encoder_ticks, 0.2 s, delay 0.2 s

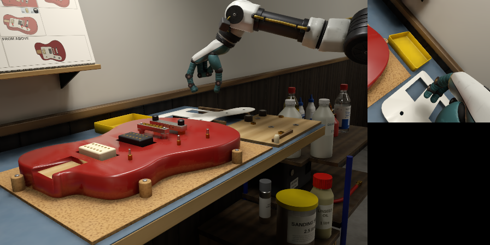R joints 19 46 86 43 -69 4, 510 -520 115, 0 1 -100, 99 -12 0, 52, tips 15 13 125, 24 80 126, 7 80 125, -10 40 66, -21 39 60. Torso joints 441. Base. Camera 276 442 258, 29 -93 -24, -96 -29 -4
2263,2575,3027,2535,1262,2097,52,15,13,125,24,80,126,7,80,125,-10,40,66,-21,39,60,441,0,0,2048

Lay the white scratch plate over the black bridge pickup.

2255,2579,2958,2479,1311,2174,52,15,13,125,24,80,126,7,80,125,-10,40,66,-21,39,59,441,0,0,2048
